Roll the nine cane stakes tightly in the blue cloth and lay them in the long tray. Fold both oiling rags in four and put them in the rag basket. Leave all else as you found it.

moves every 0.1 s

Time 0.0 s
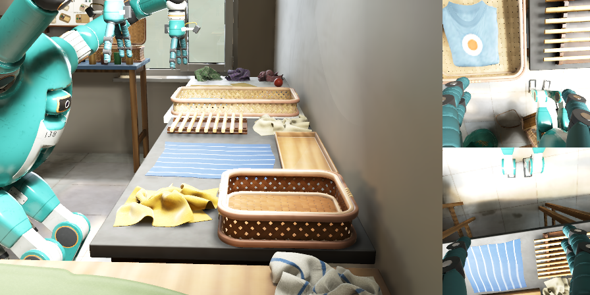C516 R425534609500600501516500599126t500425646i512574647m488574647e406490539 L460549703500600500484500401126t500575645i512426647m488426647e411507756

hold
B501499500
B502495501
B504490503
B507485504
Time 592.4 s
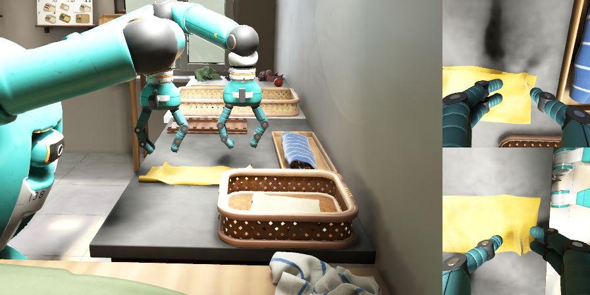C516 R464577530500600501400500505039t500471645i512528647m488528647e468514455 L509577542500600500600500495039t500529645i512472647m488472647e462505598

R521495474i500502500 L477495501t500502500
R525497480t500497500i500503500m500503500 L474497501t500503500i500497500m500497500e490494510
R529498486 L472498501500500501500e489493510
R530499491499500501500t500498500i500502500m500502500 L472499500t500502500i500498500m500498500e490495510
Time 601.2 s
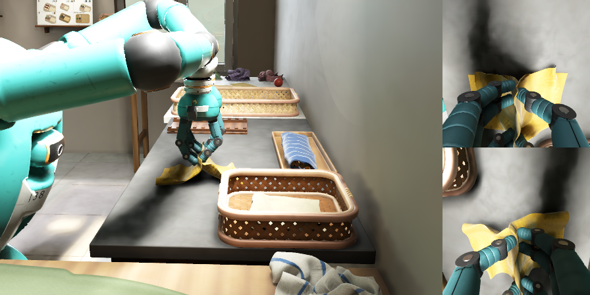C516 R485580520500600500400500509000t500492643i512509645m488509645e470519446 L487580542500600500600500491000t500508643i512491645m488491646e455503607

R500490500 L500490500
R500495500 L500495500
hold
hold
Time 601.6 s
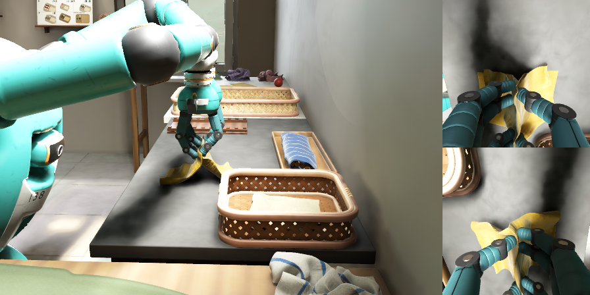C516 R485578520500600500400500509000t500492643i512509645m488509645e470517446 L487577543500600500600500491000t500508643i512491645m488491646e455502607

hold
R500495500 L501495500
R500488500 L501489500500500499500
R500480499500500499500 L500480500
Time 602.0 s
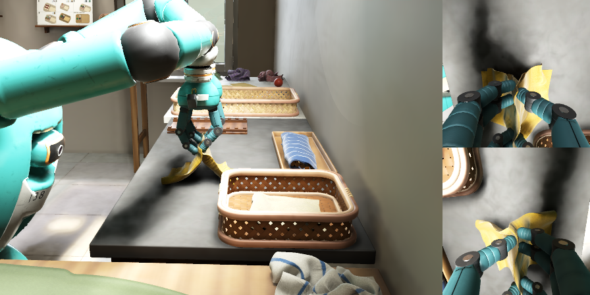C516 R485575520500600500400500509000t500492643i512509645m488509645e469516446 L487574543500600500600500490000t500508643i512491645m488491646e454502608

R500473499 L500473499500500499500
R503467497500500498500 L503468498500499498500e494486496
R506465495500500497500 L506466495500499497500
R509466491499499495500e493480496 L509466491500500495500
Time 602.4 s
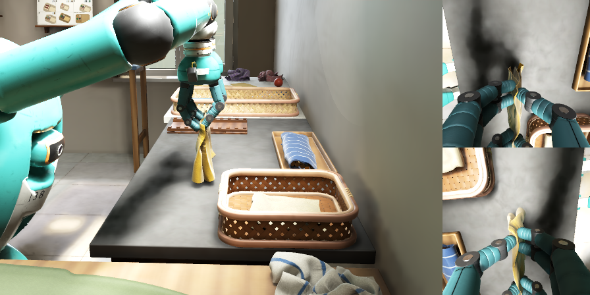C516 R487562518503600500400503509000t500492643i512509645m488509645e467509446 L489561541503600500600497491000t500508643i512491645m488491646e451496607

R513469487499499493500e492480492 L513468487500500494500e504495491
R518473482500499492500 L517473482500499493500e509497486
R523478477499499492500 L521479477499498492500
R526483471499499492500 L525484471499499491500
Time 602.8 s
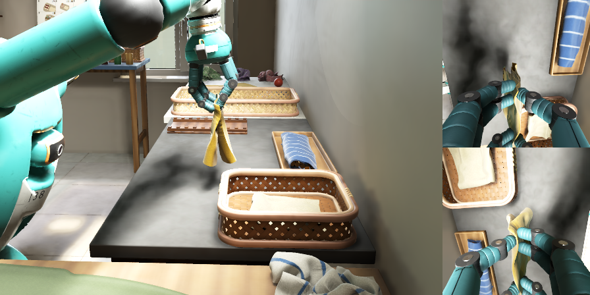C516 R496549509516599499402516507000t500492643i512509645m488508645e464502440 L497548532516599499599484493000t500508643i512491645m488491646e454494600

R528487467500499491500 L528487468500499491500
R530490464500499491500 L530490465500499491500
R531492463499500492500 L530493463499499491500
R531495464499500492500e494500475 L530495463499500492500
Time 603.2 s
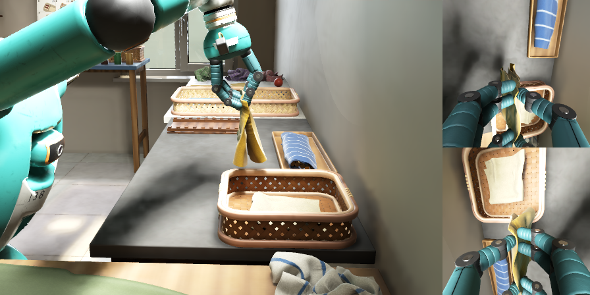C516 R509545493528596499404528506000t500492643i512509645m488508645e463502429 L511544516528596499596472494000t500508644i512491645m488491646e460492585

R531496464499499492500e493501475 L531496464500500492500e511498462
R531497462500499492500e494504475 L531498463500500492500e510500460
R532499462500500492500e495506476 L531500462499500492500e509503460
R531501464499500493500e495506480 L531502464499500492500
